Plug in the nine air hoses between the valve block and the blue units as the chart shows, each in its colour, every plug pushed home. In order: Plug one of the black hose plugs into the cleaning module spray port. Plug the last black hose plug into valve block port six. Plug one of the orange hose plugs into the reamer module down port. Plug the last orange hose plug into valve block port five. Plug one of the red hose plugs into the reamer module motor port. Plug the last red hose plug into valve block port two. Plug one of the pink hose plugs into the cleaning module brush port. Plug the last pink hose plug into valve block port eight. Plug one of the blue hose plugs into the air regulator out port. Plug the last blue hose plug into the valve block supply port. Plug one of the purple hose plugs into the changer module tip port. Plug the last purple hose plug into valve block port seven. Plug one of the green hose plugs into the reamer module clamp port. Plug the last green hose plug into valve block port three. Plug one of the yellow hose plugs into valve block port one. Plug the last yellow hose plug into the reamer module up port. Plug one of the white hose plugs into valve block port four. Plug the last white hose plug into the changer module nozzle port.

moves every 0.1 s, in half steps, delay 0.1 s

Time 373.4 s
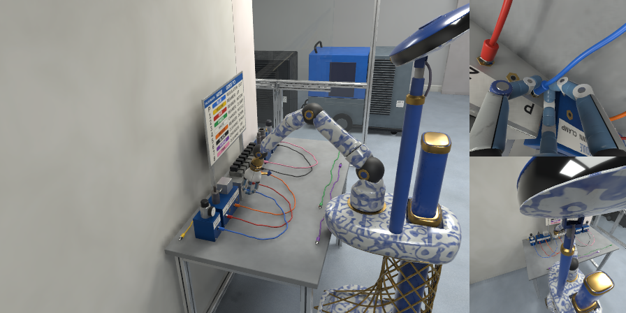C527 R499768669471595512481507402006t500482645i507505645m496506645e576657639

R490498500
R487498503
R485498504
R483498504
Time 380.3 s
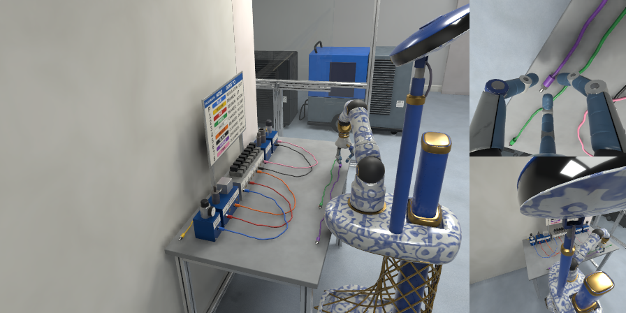C527 R639767737500600499405500531033t500476646i521512647m479512647e632666667

R483540527
R486546521
R495536507
R500524500503500500500
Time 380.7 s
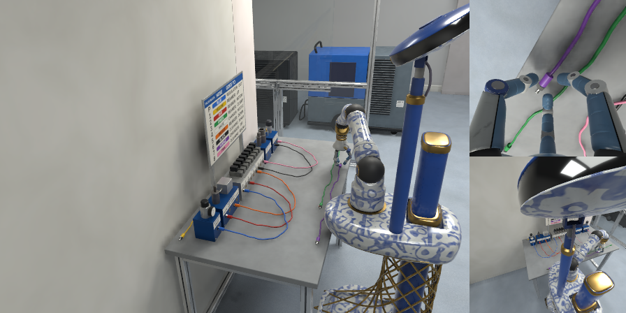C527 R637774741500600499405501531033t500476646i521512647m479512647e631674671

R500516500
R500508500
hold
hold
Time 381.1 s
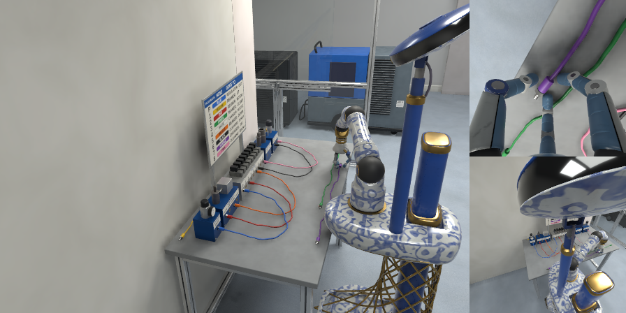C527 R637777741500600500405500531033t500476646i521512646m479512646e631674671

Rt500505500i496498500m504498500
hold
Ri496498500
Rt500505500i496498500m504498500
Ri496498500m504498500
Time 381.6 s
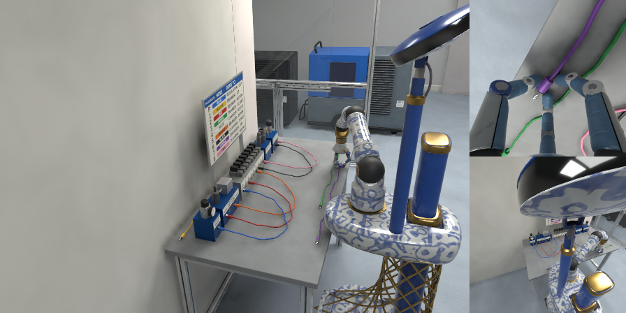C527 R637777741500600500405500531024t500480646i518510646m482510646e631674671

Rt500505500i496498500m504498500
Rt500501500i500499500m500499500
Rt500513494i485491492m515491492
Rt500525486i471483479m529483479
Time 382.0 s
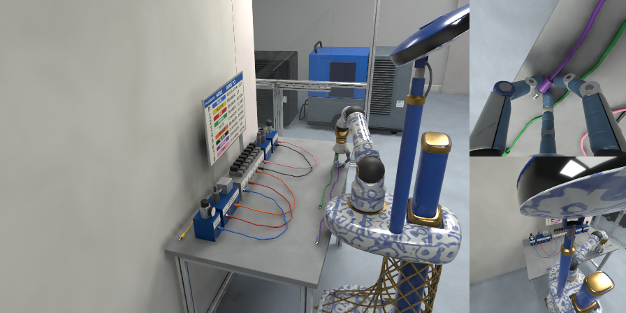C527 R637777741500600500405500531018t500483647i515509646m485509646e631674671

Rt500532478i463478467m536478468
Rt500531479i467478469m528481474
Ri470478471m524481476
hold
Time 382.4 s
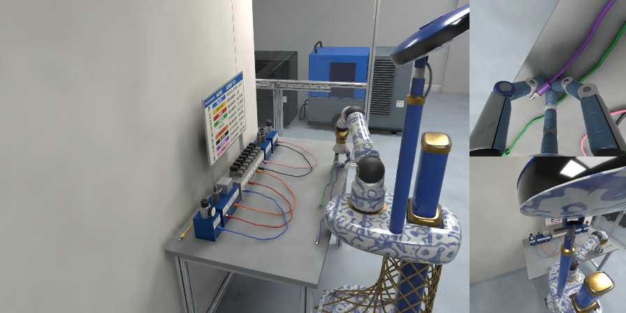C527 R637777741500600500405500531008t500485646i509509644m497508641e631675671

hold
R491478502500496500500
R484452505500490500500
R471426503500482500500t500526484i475481478m518483483
R459414494498476501500t500522487i479483483m514485487
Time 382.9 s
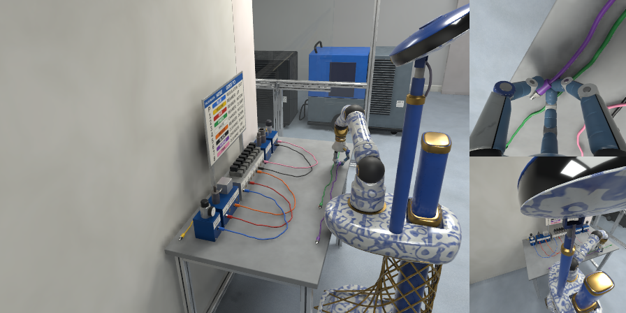C527 R635771742500600500403500526008t500485646i509509644m497508641e630670669

R444418476498472501500t500524486i477482481m516484485
R433434459500470500500t500527484i474480477m519482482
R426456441500470500500t500529481i471479473m522481478
R425476430498470501500t500531479i470478471m523480476e465440457
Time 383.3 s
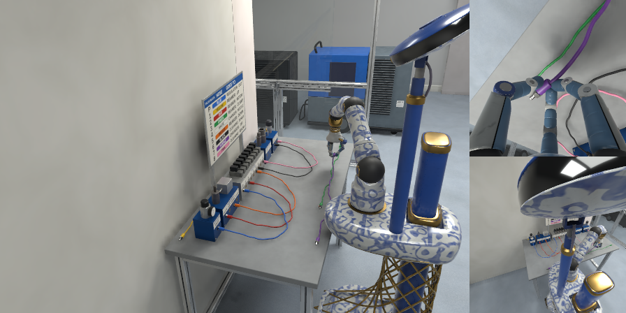C527 R622755736500600501400500506009t500485646i509509644m497508641e625656661

R424486425497470500500e466446455
R424492423497470500500e470454457
R426494421498470501500
R426496421498470501500
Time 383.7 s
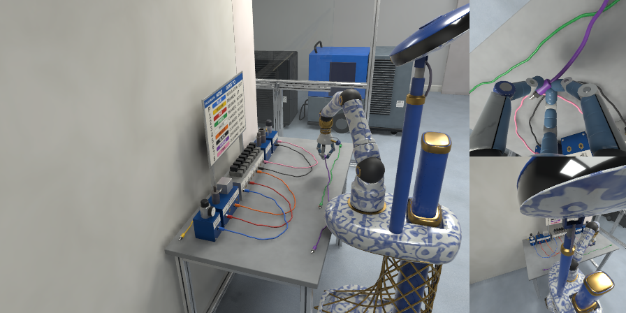C527 R606753720500600501401500484008t500485646i508509644m497508641e618645652

R426496421497470500500
R426496421499470498500t500528482i472479475m521481480
R426494421498472501500t500526484i475481478m518483483
R427494423498472501500t500522487i479483483m514485487
